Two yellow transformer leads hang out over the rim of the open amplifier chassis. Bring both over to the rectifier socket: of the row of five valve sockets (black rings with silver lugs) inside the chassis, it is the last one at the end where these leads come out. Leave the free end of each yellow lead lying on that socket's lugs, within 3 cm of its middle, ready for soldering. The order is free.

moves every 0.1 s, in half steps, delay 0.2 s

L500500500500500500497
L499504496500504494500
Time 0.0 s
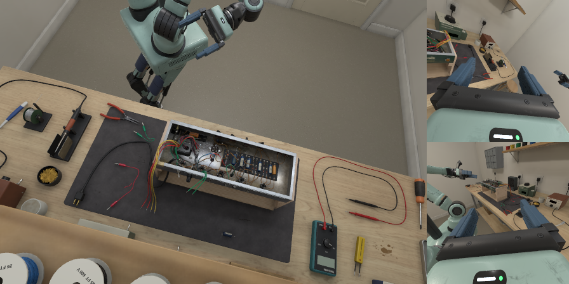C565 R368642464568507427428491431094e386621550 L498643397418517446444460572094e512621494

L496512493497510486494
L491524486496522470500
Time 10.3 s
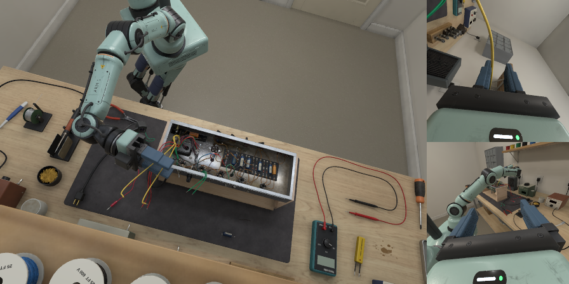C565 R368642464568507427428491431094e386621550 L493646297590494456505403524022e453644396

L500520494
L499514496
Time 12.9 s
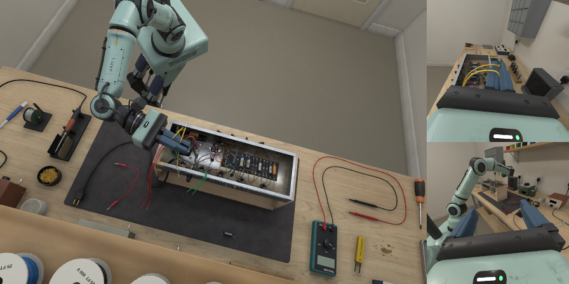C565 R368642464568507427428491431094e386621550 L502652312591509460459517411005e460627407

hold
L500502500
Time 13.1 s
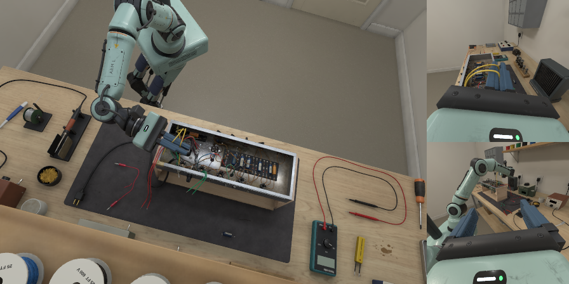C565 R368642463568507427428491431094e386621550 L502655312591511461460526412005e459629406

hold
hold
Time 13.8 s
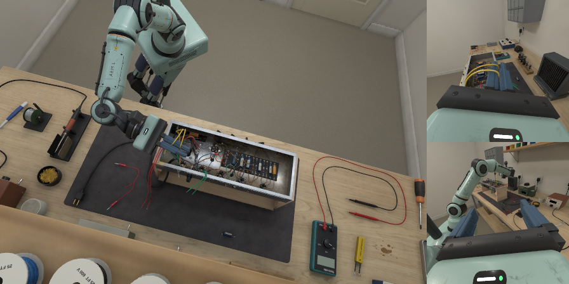C565 R368642464568507427428491431094e386621550 L503656312592511463462528412005e458630405

L468518517493480492500
L456512515497484491500
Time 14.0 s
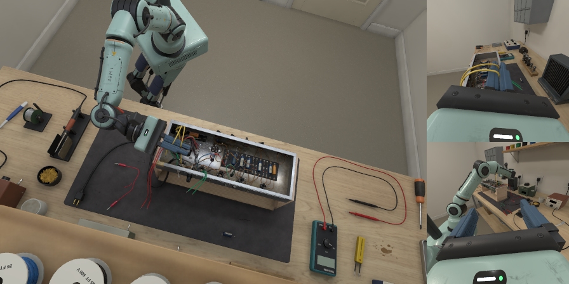C565 R368642463568507427428491431094e386621550 L503658315595507471470527408005e455634402

L451512510499488492500
L450516508500492494500
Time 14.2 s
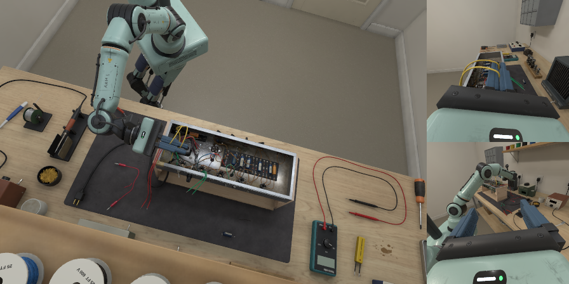C565 R368642463568507427428491431094e386621550 L500660316597504476476525406005e453637401

L454520507
L456524508
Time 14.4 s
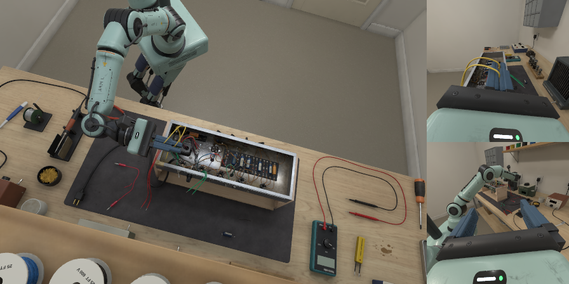C565 R368642463568507427428491431094e386621550 L495661317598501480481526405005e450640400

L459522510
L461520509
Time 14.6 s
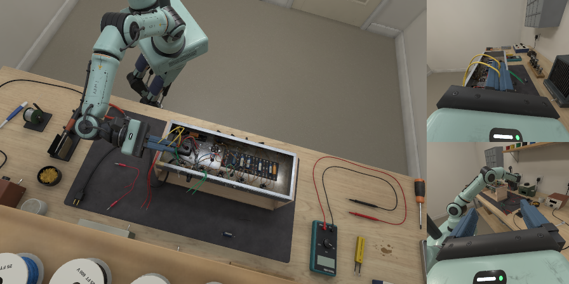C565 R368642463568507427428491431094e386621550 L492662317598501481481526405005e448642399

L463516508
L469512508
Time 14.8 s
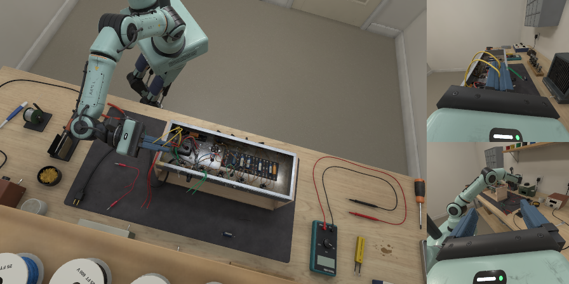C565 R368642464568507427428491431094e386621550 L488664318598500481481526405005e446643400

L479508505
L492502503
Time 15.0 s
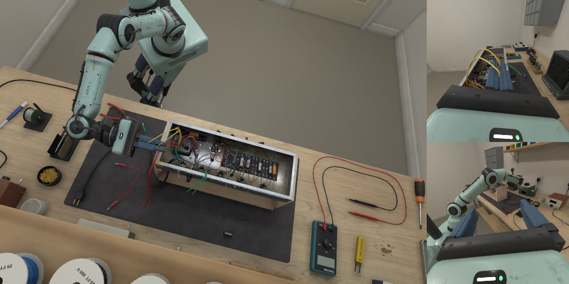C565 R368642463568507427428491431094e386621550 L485666319598501481481526405005e445644400

L511494496
L529488492
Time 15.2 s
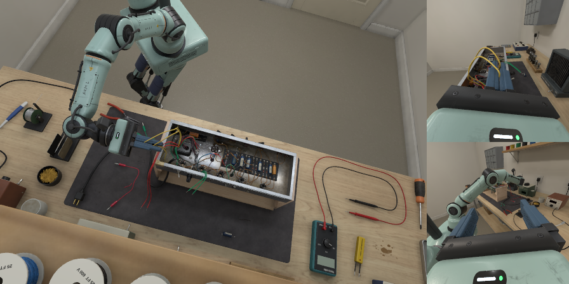C565 R368642464568507427428491431094e386621550 L483666319598501481481526405005e444644400

L542478492
L544472492
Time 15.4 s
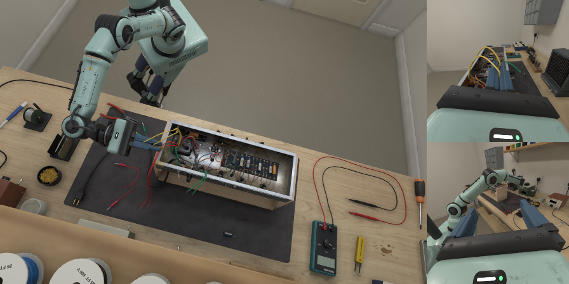C565 R368642464568507427428491431094e386621550 L484666319598501481481526405005e445643400

L544466494503500501500
L546464493504500507500
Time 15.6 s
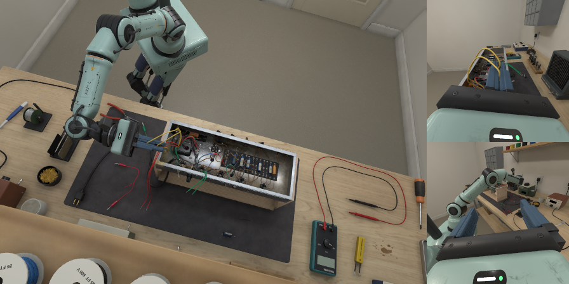C565 R368642463568507427428491431094e386621550 L489663318598501481481526405005e447642400

L553468489510500516500
L559476487512502523500
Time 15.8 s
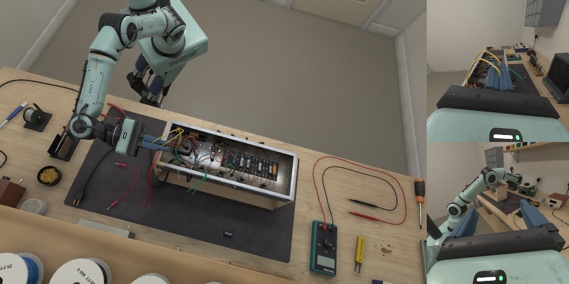C565 R368642464568507427428491431094e386621550 L491661318598501481481526405005e449641400

L554484486513502525500
L545488489510502522500
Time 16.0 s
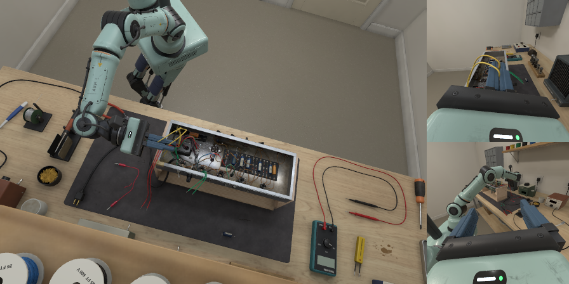C565 R368642464568507427428491431094e386621550 L496658317598506481480528406005e453638400

L527490493
L513496496
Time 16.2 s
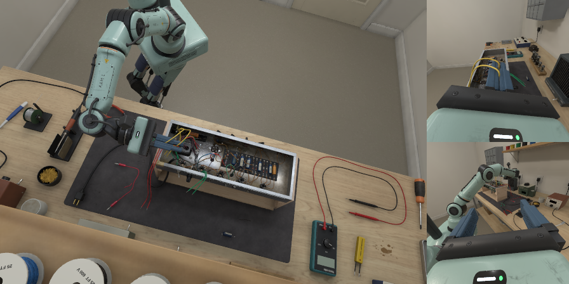C565 R368642464568507427428491431094e386621550 L502657315597516481477530408005e456637400

hold
L500500500
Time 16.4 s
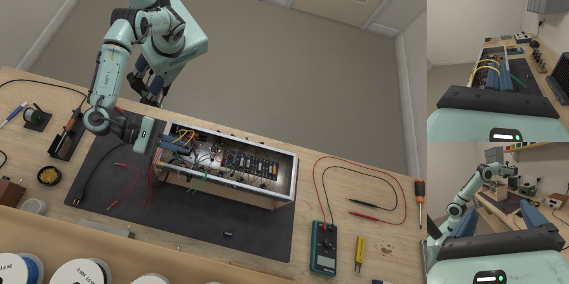C565 R368642464568507427428491431094e386621550 L503656315596519481476530408005e457636400

hold
L502500499502500499500
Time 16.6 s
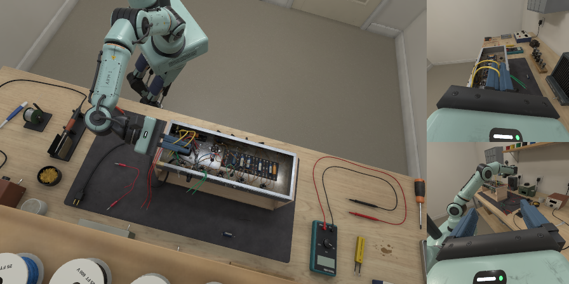C565 R368642463568507427428491431094e386621550 L503656315596519481476530408005e457637400

L510502492508504497500
L518506484515510495500
L528508476520514491500
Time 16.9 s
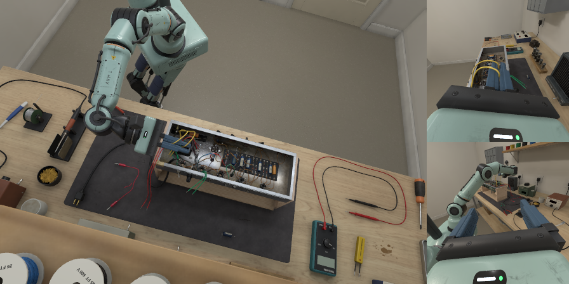C565 R368642464568507427428491431094e386621550 L504656315596519481476531408005e457637400

L531508473524518490500
L532506475522516490500
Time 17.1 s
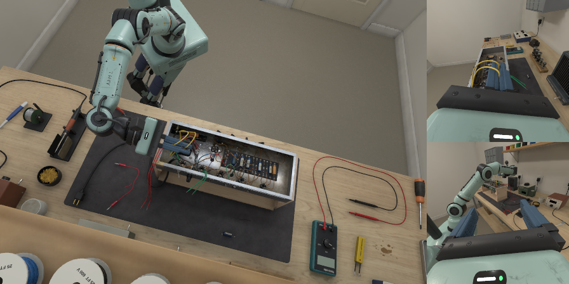C565 R368642463568507427428491431094e386621550 L505657313596518478473537411005e458637399

L525506479520514491500
L516504486
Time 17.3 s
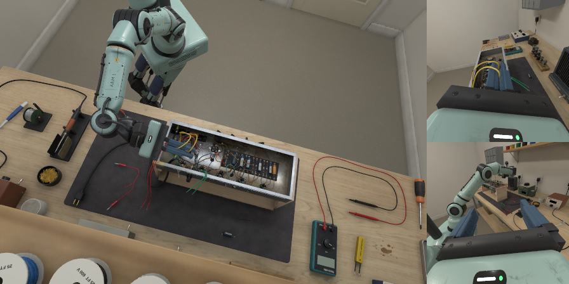C565 R368642464568507427428491431094e386621550 L508658311596516476471543414005e459637399

hold
L501500497502502499500
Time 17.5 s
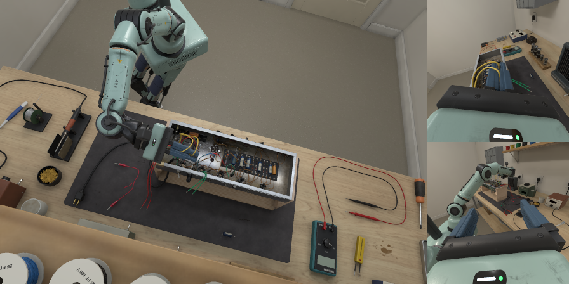C565 R368642464568507427428491431094e386621550 L510658309595516473469548418005e460637399

hold
hold
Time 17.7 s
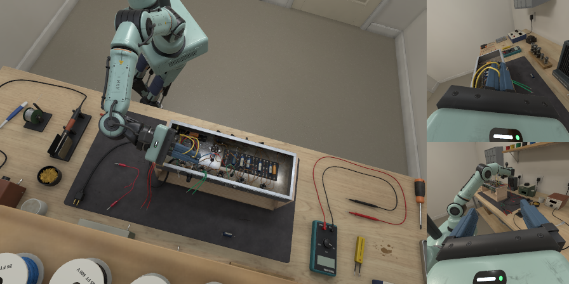C565 R368642463568507427428491431094e386621550 L510658309595515472468549419005e460637399

L500500500
hold
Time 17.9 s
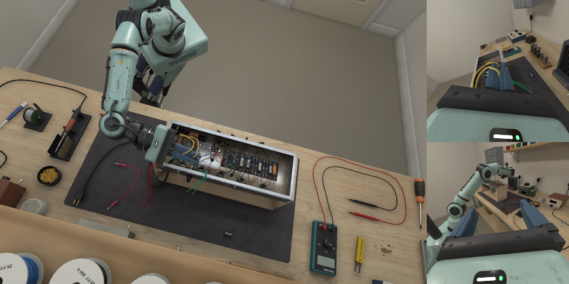C565 R368642464568507427428491431094e386621550 L510658309595515472468549419005e460636399

hold
L502512499
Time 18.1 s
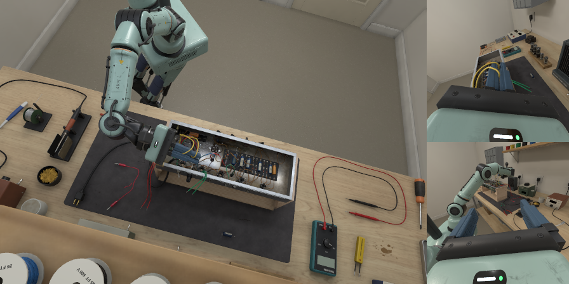C565 R368642463568507427428491431094e386621550 L510658309595515472468549419005e460636399

L504524499
L506534498
L505534496
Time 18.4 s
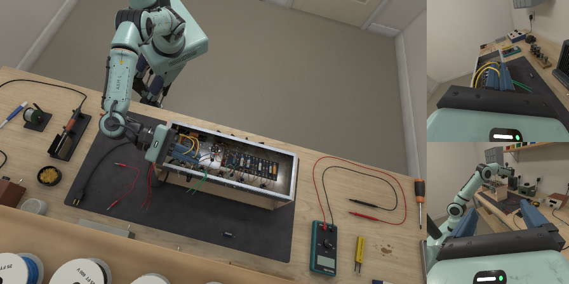C565 R368642464568507427428491431094e386621550 L511660309595515472468549419005e460637399

L503530497
L500526500
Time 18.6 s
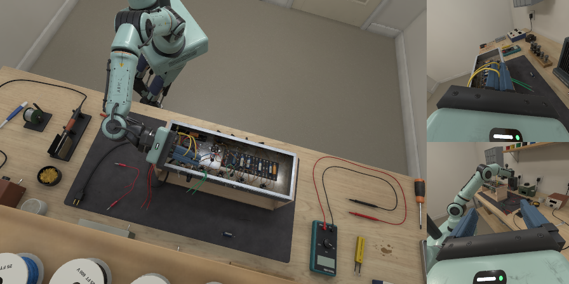C565 R368642463568507427428491431094e386621550 L511663308595515472468550419005e459638398

L500524500
L500522500
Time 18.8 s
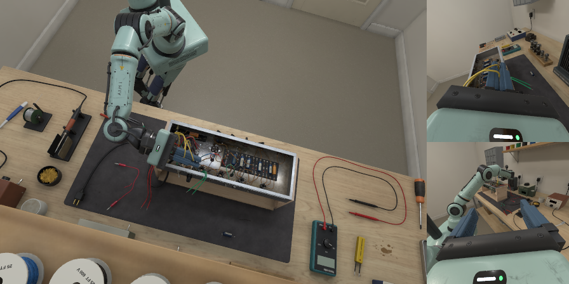C565 R368642464568507427428491431094e386621550 L511665308595515472468549419005e459639397

L500516500
hold
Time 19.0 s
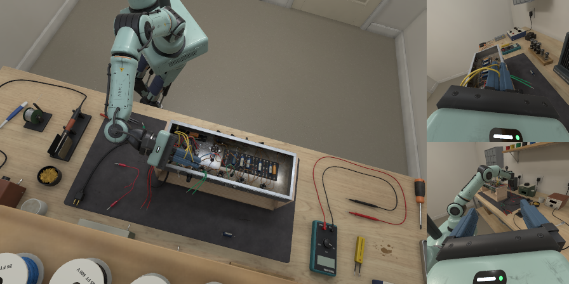C565 R368642464568507427428491431094e386621550 L511667308595515472468549419005e459639397

hold
hold
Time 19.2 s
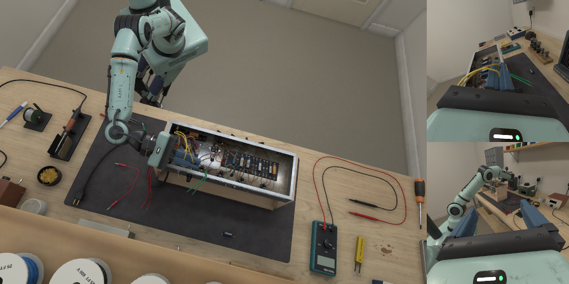C565 R368642463568507427428491431094e386621550 L511668308595515472468549419005e459639397

hold
L491494503494500500500
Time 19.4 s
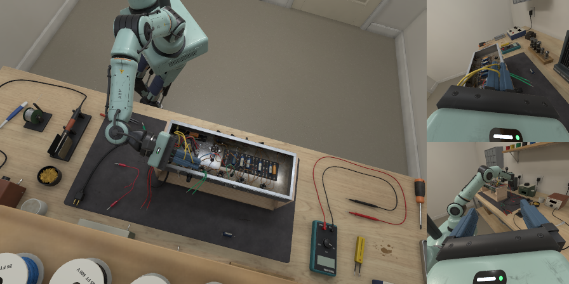C565 R368642464568507427428491431094e386621550 L511668308595515472468549419005e458639397

L479490507490500501500
L472484511485498501500
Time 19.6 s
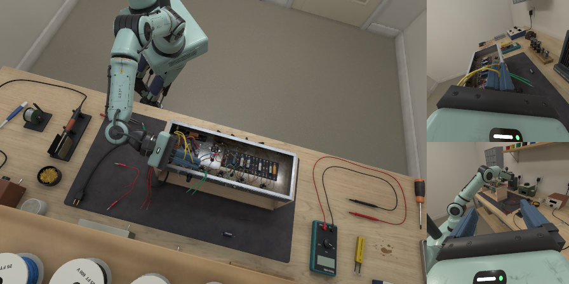C565 R368642463568507427428491431094e386621550 L511668308595515472468549419005e458639397

L468482513484498503500
L473482513484498501500
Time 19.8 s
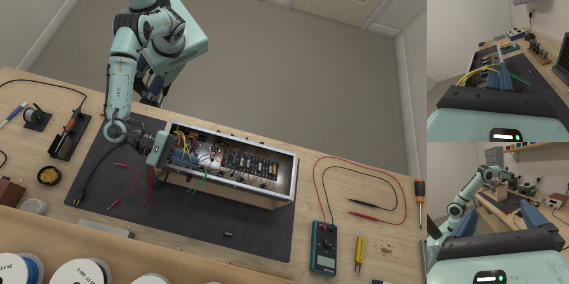C565 R368642464568507427428491431094e386621550 L508666309595514471468545416005e458638398

L475484513484498503500
L484488510
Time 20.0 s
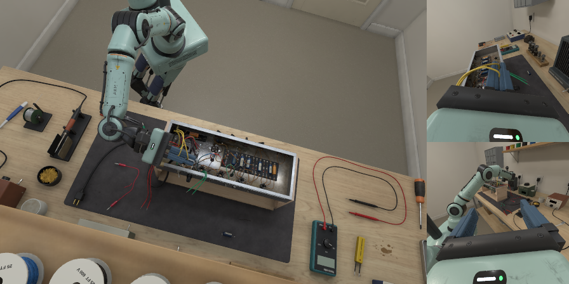C565 R368642463568507427428491431094e386621550 L506665310595514471468541415005e457637399

hold
hold
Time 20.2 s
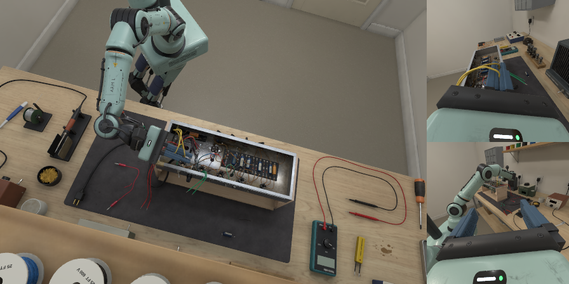C565 R368642464568507427428491431094e386621550 L504664311595513471468538413005e456636400

hold
hold
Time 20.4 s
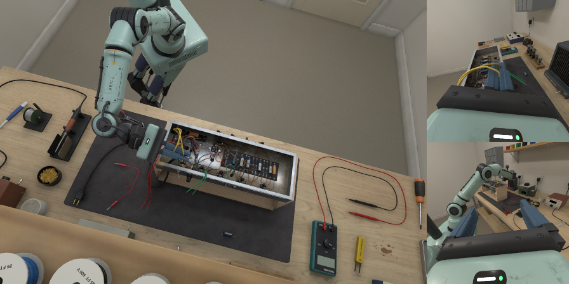C565 R368642463568507427428491431094e386621550 L504664311595513471468537413005e456636400

L503508495503500501500
L505516490505498503500
L508522485508498506500
